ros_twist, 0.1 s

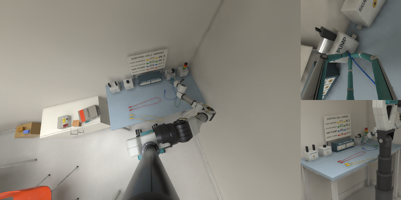R 650 -489 45, 79 -2 -62, -62 2 -79, 7, tips 0 -15 200, 7 2 198, -7 1 197. Base. Camera 30 -27 1178, 35 -9 -93, -27 -96 -1

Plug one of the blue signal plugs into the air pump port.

twist: {linear: {x: 0.000, y: 0.000, z: 0.000}, angular: {x: 0.00, y: 0.00, z: 0.00}}
gripper: {position: 0.004}
thumb: {thumb_x: 0.000, thumb_y: 0.000, thumb_z: 0.000}
index: {index_x: 0.000, index_y: 0.000, index_z: 0.000}
middle: {middle_x: 0.000, middle_y: 0.000, middle_z: 0.000}
cmd_vel: {linear: {x: 0.000, y: 0.000}, angular: {z: 0.00}}
